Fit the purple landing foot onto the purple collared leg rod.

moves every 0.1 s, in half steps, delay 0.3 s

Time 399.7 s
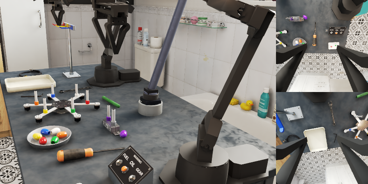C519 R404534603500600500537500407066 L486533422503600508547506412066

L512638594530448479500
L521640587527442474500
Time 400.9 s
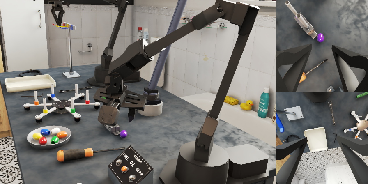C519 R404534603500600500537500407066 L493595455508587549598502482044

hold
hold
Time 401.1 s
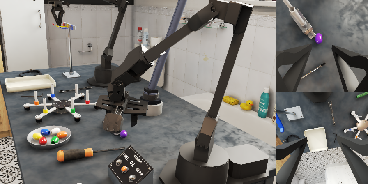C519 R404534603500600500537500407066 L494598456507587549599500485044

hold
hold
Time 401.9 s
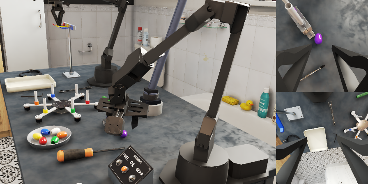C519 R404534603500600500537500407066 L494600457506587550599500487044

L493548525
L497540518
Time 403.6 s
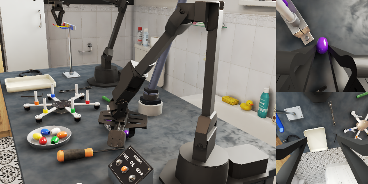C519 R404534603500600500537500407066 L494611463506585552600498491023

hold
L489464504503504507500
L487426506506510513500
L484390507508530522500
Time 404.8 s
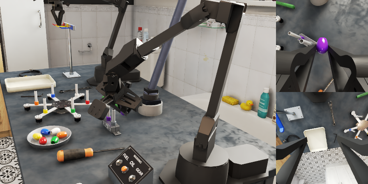C519 R404534603500600500537500407066 L492589465514583554578524442023

L483456525524576535500
L483458525526576535500
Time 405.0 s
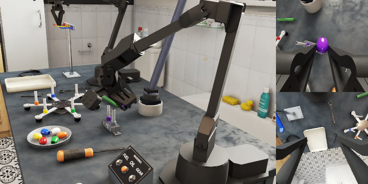C519 R404534603500600500537500407066 L491586467517582554565531431023

L483460525529576534500
L483464525531576534500
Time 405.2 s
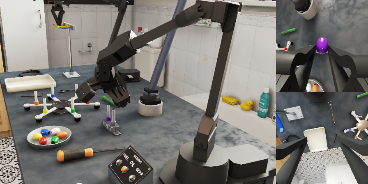C519 R404534603500600500537500407066 L490582468523581554541543419023

L484466523532574534500
L482468523534572535500
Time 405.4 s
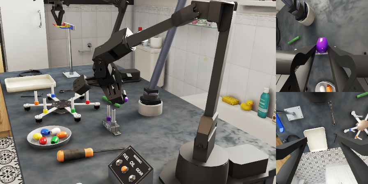C519 R404534603500600500537500407066 L489580470527579555519552416023

L481470525536572535500
L481472525539572533500
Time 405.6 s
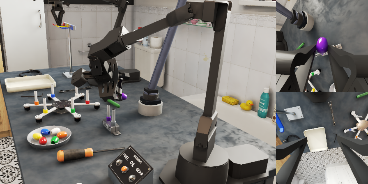C519 R404534603500600500537500407066 L489578472532577555496559419023

L484474523541572534500
L484476523543570534500
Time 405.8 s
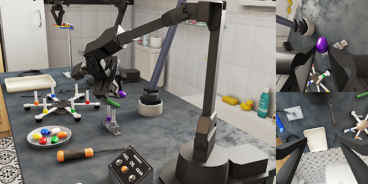C519 R404534603500600500537500407066 L488576473536575555475565428023

L482476521545570534500
L482478523547568533500
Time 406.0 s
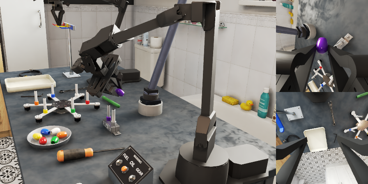C519 R404534603500600500537500407066 L487575475540573555456568442023

L484482523549568533500
L484484523551566532500
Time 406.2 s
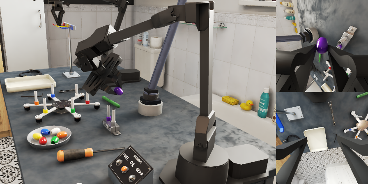C519 R404534603500600500537500407066 L486574476544571555440569460023

L484486522553564532500
L484488522555564532500
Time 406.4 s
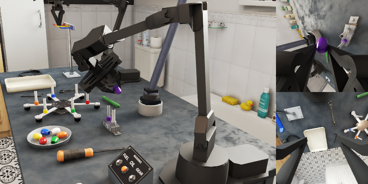C519 R404534603500600500537500407066 L485573478549568555428567481023

L484490520557562533500
L482494519559560533500
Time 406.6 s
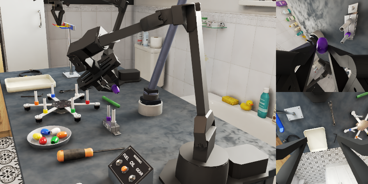C519 R404534603500600500537500407066 L484573479552565555423563498023

L482496519559558533500
L482502519559556531500
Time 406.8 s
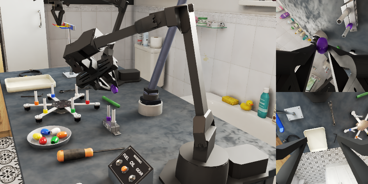C519 R404534603500600500537500407066 L483573481558561554419552527023

L483508517559552531500
L485514516556546526500
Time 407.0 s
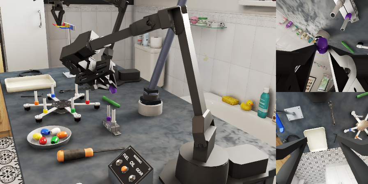C519 R404534603500600500537500407066 L482573482561558554421539547023

L487518514549540523500
L490524510536528517500
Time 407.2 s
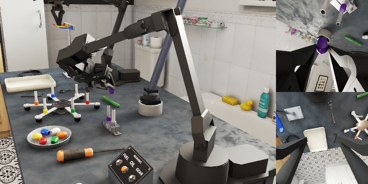C519 R404534603500600500537500407066 L481574483565555553427524564023

L493526507525518510500
L495520505
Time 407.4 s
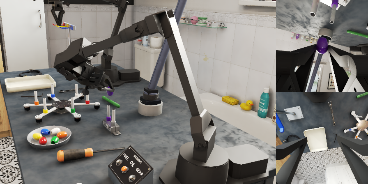C519 R404534603500600500537500407066 L480576484568551553434510575023

hold
hold
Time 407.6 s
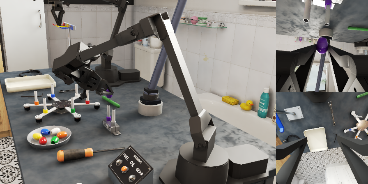C519 R404534603500600500537500407066 L480579484569550552439503579023

hold
hold
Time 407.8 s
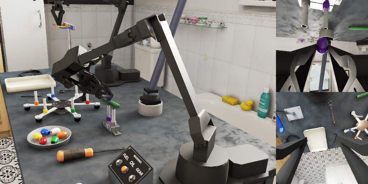C519 R404534603500600500537500407066 L480581484570549552440501580023

hold
hold
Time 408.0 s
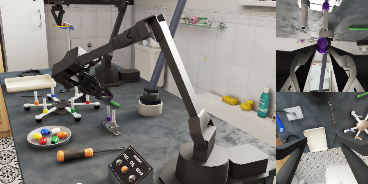C519 R404534603500600500537500407066 L480581484570549552440501580023

L493494507
L490498510
L490504512502500500500
L490510512500500500500
L496512509
